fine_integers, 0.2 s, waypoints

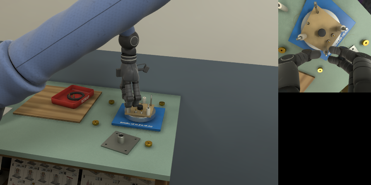R 410 -662 82, -7 -1 -100, -98 -16 7, 19, tips 0 -21 159, 15 20 160, -15 20 160. Base. Camera -599 -509 620, 89 -17 -43, -17 -98 4
40972,-66197,8188,23556,-19991,-749,1859,0,-2125,15886,1517,1977,16017,-1517,1991,16017,0,0,0

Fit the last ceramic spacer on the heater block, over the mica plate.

40937,-66193,10874,23549,-19996,-776,1838,0,-2052,15866,1517,2012,16031,-1517,2026,16019,0,0,-2
